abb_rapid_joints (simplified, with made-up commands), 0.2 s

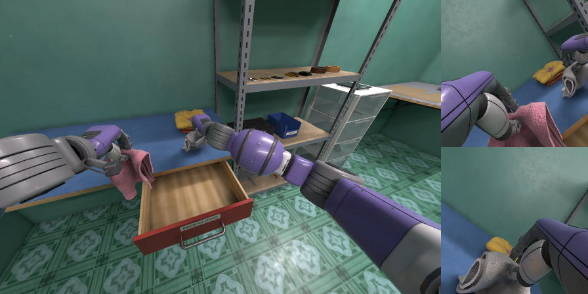R joints 94 30 -60 85 5 -44 58, 754 -92 887, 61 9 -78, 77 12 62, 6, tips 15 39 123, 20 59 126, 4 60 126, -13 54 122. L joints 110 54 -73 129 27 -73 70, 580 126 953, 47 -6 -88, -87 11 -47, 6, tips 12 -39 123, 21 -59 124, 4 -61 125, -12 -56 122. Torso joints 304. Base. Head -17 36. Camera 202 -26 1201, 78 -24 -58, -30 -95 0
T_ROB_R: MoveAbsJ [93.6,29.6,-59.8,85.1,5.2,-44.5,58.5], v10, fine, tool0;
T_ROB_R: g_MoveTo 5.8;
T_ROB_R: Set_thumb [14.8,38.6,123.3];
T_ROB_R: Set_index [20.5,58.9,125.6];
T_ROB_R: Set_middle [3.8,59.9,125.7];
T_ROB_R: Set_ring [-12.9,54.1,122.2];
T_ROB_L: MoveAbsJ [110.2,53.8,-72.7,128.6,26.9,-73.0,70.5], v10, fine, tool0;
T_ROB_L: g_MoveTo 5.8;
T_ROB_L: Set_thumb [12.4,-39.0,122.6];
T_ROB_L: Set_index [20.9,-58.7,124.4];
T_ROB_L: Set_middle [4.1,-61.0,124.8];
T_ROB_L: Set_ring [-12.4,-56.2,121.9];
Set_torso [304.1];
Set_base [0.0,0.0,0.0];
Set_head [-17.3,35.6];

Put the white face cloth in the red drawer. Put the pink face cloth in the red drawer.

T_ROB_R: MoveAbsJ [90.2,31.1,-58.7,89.5,1.7,-47.4,60.7], v150, fine, tool0;
T_ROB_R: g_MoveTo 0.0;
T_ROB_R: Set_thumb [17.1,52.4,118.3];
T_ROB_R: Set_index [20.2,48.6,122.0];
T_ROB_R: Set_middle [4.2,54.7,123.3];
T_ROB_R: Set_ring [-12.7,53.5,121.7];
T_ROB_L: MoveAbsJ [110.2,53.8,-72.7,128.6,26.9,-73.1,70.5], v10, fine, tool0;
T_ROB_L: g_MoveTo 0.0;
T_ROB_L: Set_thumb [16.4,-49.7,118.5];
T_ROB_L: Set_index [20.4,-51.6,121.9];
T_ROB_L: Set_middle [4.3,-56.5,123.0];
T_ROB_L: Set_ring [-12.3,-55.6,121.6];
Set_base [0.0,0.2,0.0];
